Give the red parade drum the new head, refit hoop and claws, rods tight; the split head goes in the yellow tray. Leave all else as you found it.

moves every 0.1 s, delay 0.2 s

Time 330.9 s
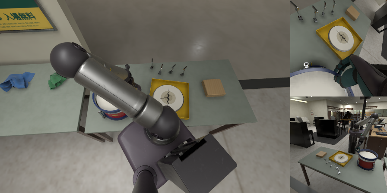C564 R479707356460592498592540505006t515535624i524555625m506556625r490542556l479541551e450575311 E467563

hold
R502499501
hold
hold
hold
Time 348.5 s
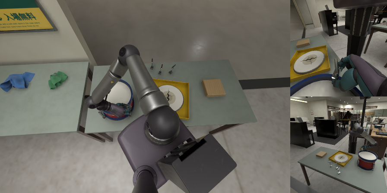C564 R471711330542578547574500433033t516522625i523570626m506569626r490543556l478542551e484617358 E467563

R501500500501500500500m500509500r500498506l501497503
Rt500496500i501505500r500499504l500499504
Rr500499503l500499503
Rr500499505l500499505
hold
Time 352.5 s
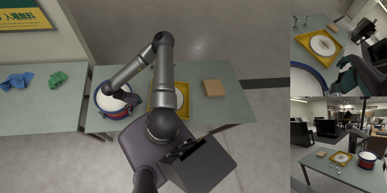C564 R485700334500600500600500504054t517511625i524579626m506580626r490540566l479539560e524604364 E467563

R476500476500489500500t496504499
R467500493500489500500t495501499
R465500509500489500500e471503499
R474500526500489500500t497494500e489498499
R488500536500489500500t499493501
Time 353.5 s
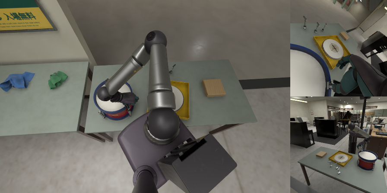C564 R479700338500600499594500534056t512508624i524579626m506580626r490540566l479539560e518602364 E467563

R512500469500489500500t500508500e489505501
R493500468500489500500t497507500e474513502
R477500474500489500500t495504500
R466500489500489500500t494500500
R463500505500489500500t495497500
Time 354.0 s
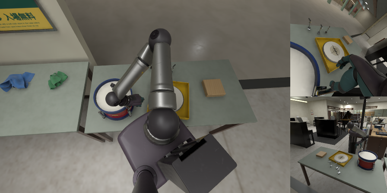C564 R485701331500600500588500548047t519518624i524579626m506580626r490540566l479539560e514603364 E467563

R471500522500489500500t498495500
R485500533500489500500t501493500
R504500536500489500500t504494500e522486499
R520499531500489500500t505497500e533484499
R531499515500489500500t506502500
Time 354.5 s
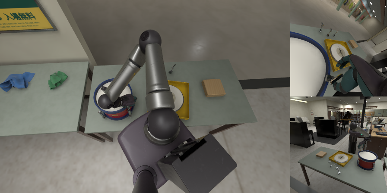C564 R474701336500600500579500561052t510513624i524579626m506580626r490540566l479539560e511600363 E467563

R534499498500489500500t504505500
R526500480500489500500t502507500
R513500469500489500500t499507500
R494500466500489500500t496505500e472512502
R478500471500489500500t495501500e463515501
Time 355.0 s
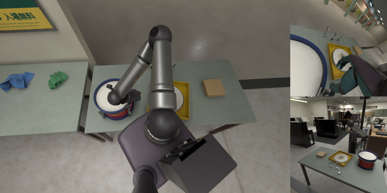C564 R484701338500600500569500572051t520514624i524579626m506580626r490540566l479539560e518597363 E467563

R467500486500489500500t495498501e464510498
R463501502500489500500t497495501e476502499
R470500520500489500500t499494501
R481500532500489501500t502494500
R500499535500489501500t504496500
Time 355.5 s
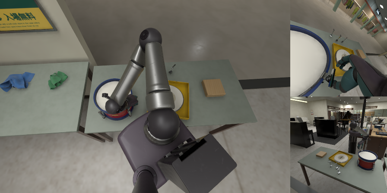C564 R475701332501600500557500582047t511518624i524579626m506580626r490540566l479539560e507599363 E467563

R517499531501489501500t506500500
R530499516501489500500t505504500e534484498
R534499499501489500500t503506500
R527500481500489500500t500507500
R515500469500490500500t497506500
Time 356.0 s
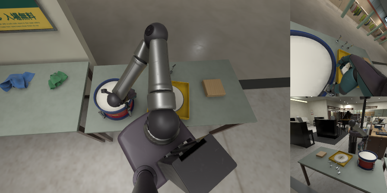C564 R477701343500600500544500590056t518509624i524579626m506580626r490540566l479539560e518593362 E467563

R497500465500492500500t496503500
R482500468t495500500e465519503
R474500480t496497500e469516502
R474500491t499498500i500499500m500499500
R481500497500497500500t502502500i500497500m500497500r500500499l500500499
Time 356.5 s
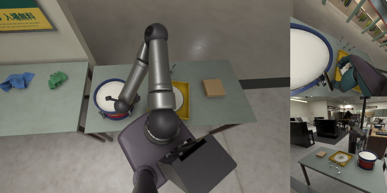C564 R478701333500600500534500594044t514521624i524579626m506580626r490540566l479539560e510597362 E467563

R488500498500495500500t503508499i499495499m500495499r500500497l500500497
R493500497t504514498i499492499m500493498
R496500496t504511498r500500497l501500497
R497500496500499501500t504511498i500496499m500496499r500500497l501501498
R498500496500502501500t504506499i500499500m500499500l501501498
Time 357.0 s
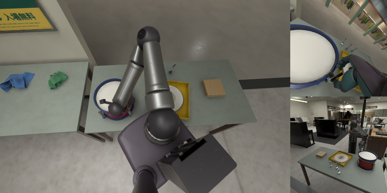C564 R472701331501600500529500596032t512526623i523572625m506573624r490540563l479539557e505598362 E467563

R500499497500513501500t504507498i500499500m500499500r500500497l500500498
R501499498500527500500t503507498i500499500m500499500l500500498e501516504
R501499499500540500500t504511497i500494499m500494499r499500497l500500498
R501499501500548500500t503511498r499501498l500501498
R502498501500553500500i500495500m500495500r500501498e506516503
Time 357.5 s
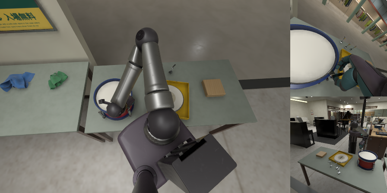C564 R472701330500600500544500590023t513531622i523569624m506570624r491540559l479540554e505602363 E467563

R503498502500554500500t504511498i500497500m500496500l500501499e505505501
R503499501500555500500t506510498r500501499l500501499
R503499501500555500500t507507498i500501500m499496499
R504499500500553500500t508505499i500502500m499497499r499501499
R504499500500549500500t510503500i500503501m499498500r499501500
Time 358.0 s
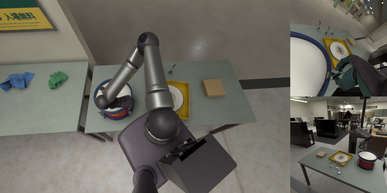C564 R472701331500600500591500540019t509532623i523563624m507568625r490541557l478542551e508606364 E467563

R503499500500535500500t510502501i500503501r500501501l500499501
Rt510500501m498498500r500500502l501499502
R501500498499510500500t512500501r500499503l501499503
Rt514499501r500499503l501499503
Ri501500500r500499503l500499503
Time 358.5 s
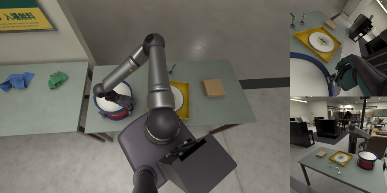C564 R473701331500600501600500492023t501529622i523567625m509569625r490542558l478541553e513607364 E467563

Rr500499503
R500499496500494500500t512499502i500501500m499499500r500500502l500500502e497503500
R499499496500479500500t512496502i500504500m499502500r500500502
R498497496500466500500t511493502i500506500m497505500r500500502l500500502
R498495497499459500500t511492502i500506501m497506501r500500502
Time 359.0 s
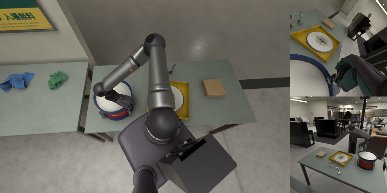C564 R473701331501600500600499494024t501528622i524567625m510568625r490541562l478540557e512608364 E467563

R500488498500464500500t510493501m497505500r500500502
R502478501500475500500i500502500r500500502l501500501e499479497
R511472508502485501500t502494500i500506500m500506500e516475497
R524473520504492502500e536470497
R539481532506496503500t499497500i500504500m500503500l500499501e553470495
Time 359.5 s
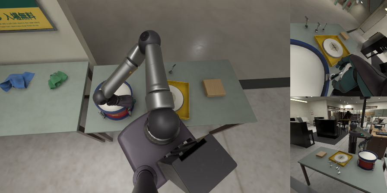C564 R473696331500600500592500538041t516518624i524574626m506575625r490541566l479540559e509600363 E467563

R549493541508498504500e561473492
R554505545509498504500e563479490
R555515546509498505500e562486488
R555520546509497505500e558490486
R555523546509497505500e554494484
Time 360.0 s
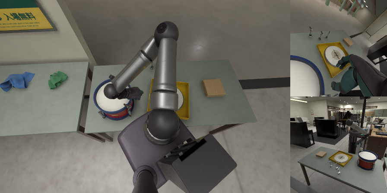C564 R488692345495599509590500544050t515515624i524579626m506579625r490541566l478539560e532590360 E467563

R555523546509497504500e551496483
R555524546509498504500e548499482
R555524546509498505500e547501480
R555524546509498505500e544504480
R555524546509498505500e541506480
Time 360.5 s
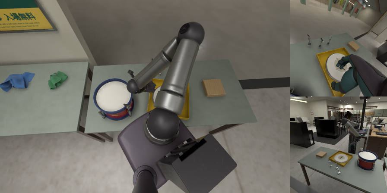C564 R510702365488597520588501547050t515515624i524579626m506579625r490541566l478539560e552589353 E467563

R555524546509498505500e539510480
R554524546509497505500e537513480
R554524545509497505500
R555524545509497505500
R555524546509498505500
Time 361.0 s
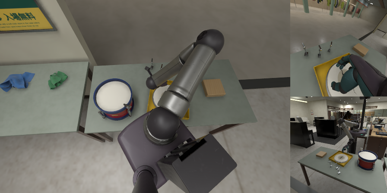C564 R531712384480593531587502550050t515515624i524579626m506579625r490541566l478539560e568592345 E467563

R555525546509498505500e529528483
R554525547509498505500e529532482
R554525546509498505500
R554524547509498506500
R553524547509498506500
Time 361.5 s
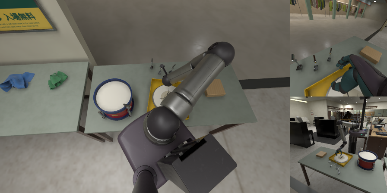C564 R552722404473587541585502553050t515515624i524579626m506579625r490541566l478539560e579603338 E467563

R553524547509498506500
R545520538507499505500
R529513524505499503500
hold
hold
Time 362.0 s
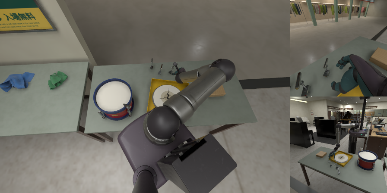C564 R572731422465580549583502556050t515515624i524579626m506579625r490541566l478539560e586619332 E467563

hold
R500499500
R499501501
R493513508
R486526517
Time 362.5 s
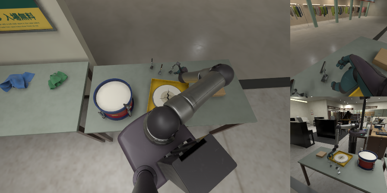C564 R574732424464579550583502556050t515515624i524579626m506579625r490541566l478539560e586621332 E467563

R481537524
R480539526500499500500e475545517
R482535522e476541514
R486528517
R489523514
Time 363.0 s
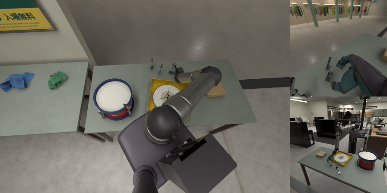C564 R568745432463579550582502557050t515515624i524579626m506579625r490541566l478539560e578634338 E467563

R490519512t500506500i500495500m500495500
R492516509
R494511506t500505500i500495500m500495500
R497506503t500504500i500494500m500495500
Rt500504500i500494500m500495500
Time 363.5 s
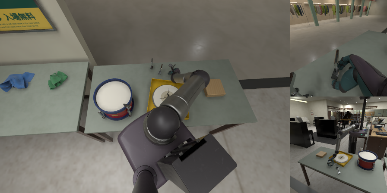C564 R564753437463579550582502557039t515520624i524575626m506574625r490541566l478539560e572643341 E467563

R499500500t500504500i500494500m500495500
Rt499500500i500499500m501500500
Rt500507499i500497499m500498499r500500499l500500499
Rt501514497i499494498m500495498r500500497l501500497
Rt502518495i499491497m499492497
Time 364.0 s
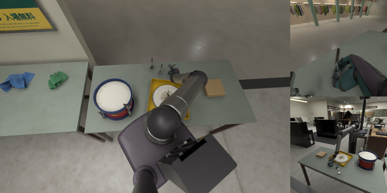C564 R564753438464579550582502557033t515522625i524570626m506571625r490541566l478539560e571644341 E467563

Ri499491498r500500497l501501497
Rt501517496i499490498m500491498r500500497l501501497
Rr500500497
Rr500500497l500500498
hold
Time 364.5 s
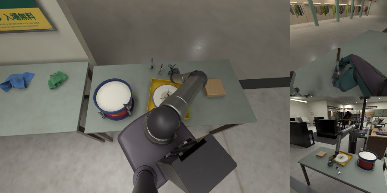C564 R564754438464579550582502557031t515524624i524569625m506569625r490540561l479540555e571644341 E467563

Rr500501497l500500498
hold
R499499499
Rt502518496r499501498l500501499
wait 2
Rr500501499l500501499
hold
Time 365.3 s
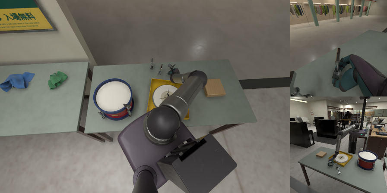C564 R564754438464579550582502557031t515523624i524569625m507569625r490542556l478541552e570644342 E467563

hold
R500493499
R500486499
R500479499
R500475498
